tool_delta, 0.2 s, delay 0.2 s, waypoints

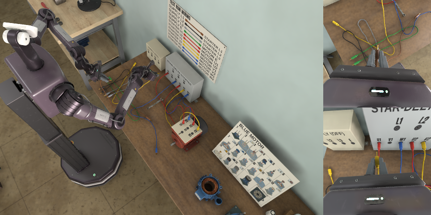R -40 1384 1036, 51 73 45, 66 0 -75, 11. L -378 1365 980, 56 83 3, 5 0 -100, 11. Base. Camera 1520, 0 87 49, 100 0 0

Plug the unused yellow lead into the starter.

R492541533499500500489 L500500500500499500489 B500500500
